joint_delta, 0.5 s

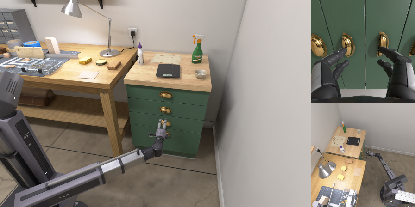R joints -38 94 114 88 -52 -89, 590 673 364, 0 100 -2, 0 2 100, 76, tips 18 -46 146, 18 46 147, -18 46 147, -18 -46 147. Torso joints 225. Camera 724 -313 1273, -16 80 -58, 98 19 0

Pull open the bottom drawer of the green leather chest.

R500500500513500492501t500500500i500500500m500500500r500500500 T453
